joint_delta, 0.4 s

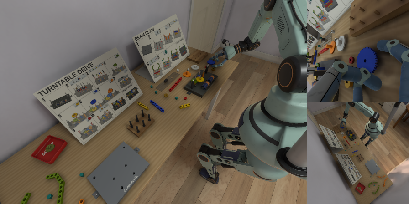R joints 63 60 90 74 78 23, 360 -353 751, 71 54 -45, -36 -27 -89, 63, tips 0 28 103, 39 22 147, -39 23 147. Torso joints 193. Base. Camera 108 572 1355, 44 -48 -76, -79 -62 -6

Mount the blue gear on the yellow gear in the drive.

R500500500500499500493t500500499i495497500m505497500 B500500500
